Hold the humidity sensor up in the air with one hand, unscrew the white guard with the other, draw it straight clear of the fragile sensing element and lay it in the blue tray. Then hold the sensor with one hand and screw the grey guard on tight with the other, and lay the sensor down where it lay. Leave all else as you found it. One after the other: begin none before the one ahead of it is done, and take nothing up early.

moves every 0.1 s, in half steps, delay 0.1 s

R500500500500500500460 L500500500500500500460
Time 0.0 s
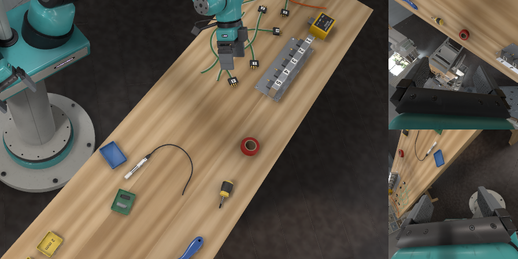C562 R422807425559577476423544453094 L573788458524579444544543579094

R503500500498498501460 L495502494500498503460
R510502499496494501460 L484508485498494510460
R523502499490488504460 L464518468496488520460
R536502498483480507460 L444530448495480531460
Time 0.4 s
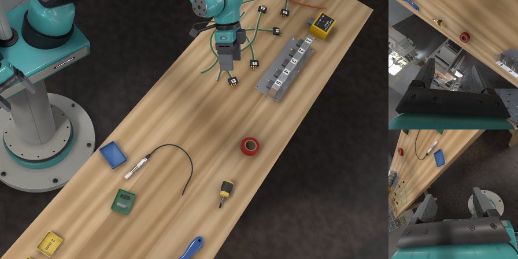C562 R423808425559577476424542450072 L570789456522580444538546580067

R546504497477474510460 L430540436498474540463
R553506496471472510462 L422548430499472544500
R556506494467472508500 L422552430501472544500
R556504494466472506500 L426552434503472543500
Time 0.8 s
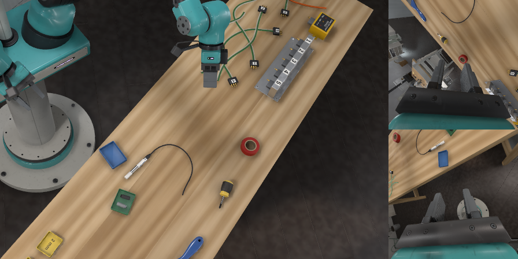C562 R434809424558576473434526430036 L554798442509583445507554584031

R556502494464474505500 L429554437506472540500
R557502495464476502500 L431558440509474537500
R557502495465476499500 L433562442510474536500
R557502495465474499500 L433564442512472535500
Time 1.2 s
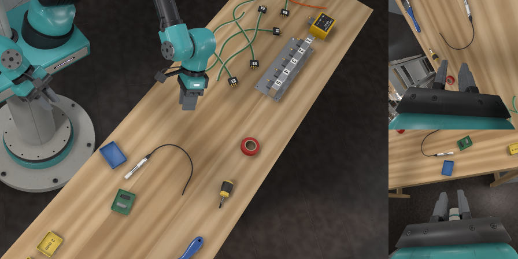C562 R446809423562570465448503414020 L539811428495587451474546585026

R557502495466476495500 L433568442515470535500
R557502495469476492500 L433572439516470534500
R558502497472474490500 L434574441519472531500
R558502497475474487500 L435576445519472528500
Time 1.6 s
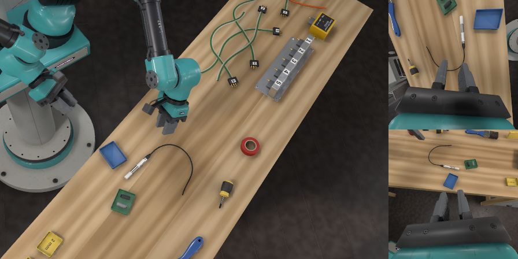C562 R459810422572559462465483408020 L524826416482589459446526580026

R558502499480474486500 L441574448518472527500
R555502499485474486500 L449568454517474522500
R554504501490474485500 L461560465513482515500
R549504502495474486500 L474552480508488509500
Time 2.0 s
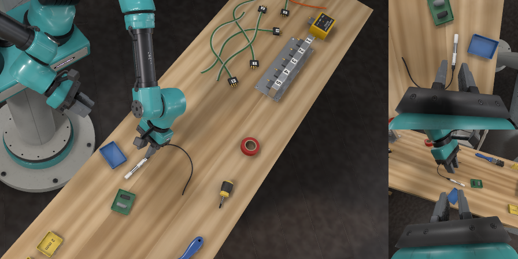C562 R472810421584546470482473406020 L512842405473591467428504569026

R540502502498478489500 L489536491504494505500
R526502499499486493500 L496522495
R511502498499492496500 L500510500
R503502500
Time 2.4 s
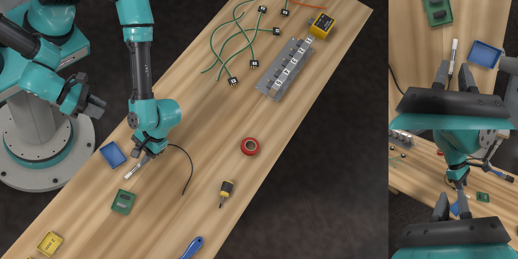C562 R480810422590539482493472404020 L509849403472591469425500567026

L500502500
hold
hold
L501500502500500500495
L501508502
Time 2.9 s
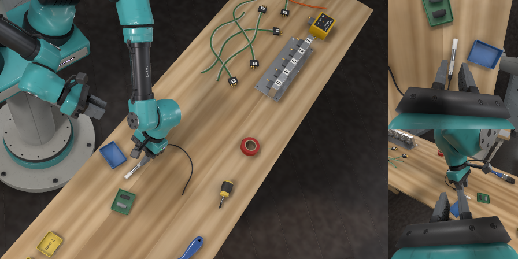C562 R480810422591538483494472404020 L509849403472591469425500567026

L501518502500498500500
L501530502498496501500
L503534503498496501500
L503530503
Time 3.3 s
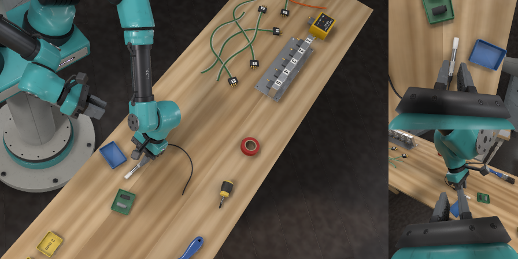C562 R480810422591538483494472404020 L509853403472590468424500566021

L500524500
L500520500
L500516500
L500512500
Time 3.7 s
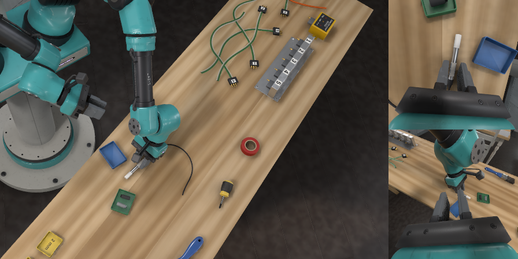C562 R480810422591538483493472404020 L510859404472590468424500565021

L500508500
hold
hold
L500504500500500500479
hold
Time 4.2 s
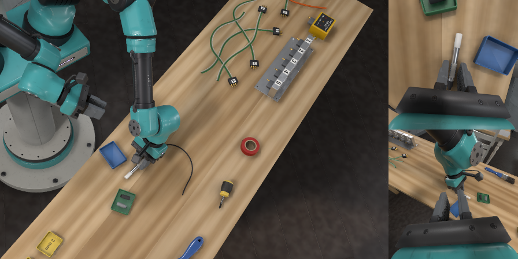C562 R480810422591538483493472404020 L510860404472590468424500565021

hold
hold
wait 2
R502500499 L500500500
R504502499502498499500 L500492500
